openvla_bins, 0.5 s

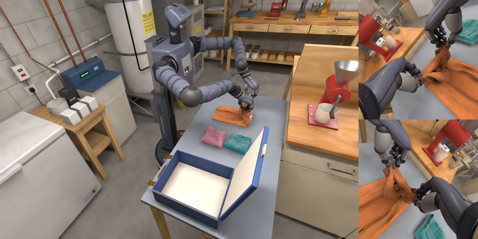R 406 -66 1148, 11 73 67, 99 -5 -11, 2, tips 16 40 122, 21 57 124, 4 59 124, -13 55 121, -27 57 110. L 468 -150 1239, 6 79 60, -63 -44 64, 1, tips 16 -41 123, 21 -57 125, 4 -57 125, -13 -53 122, -27 -55 109. Base. Camera 854, -9 -76 -64

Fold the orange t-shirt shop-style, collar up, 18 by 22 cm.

93 128 151 128 128 128 0 128 128 128 128 128 128 128 128 128 128 128 128 128 128 128 93 129 151 128 128 128 1 128 128 128 128 128 128 128 128 128 128 128 128 128 128 128 128 128 128
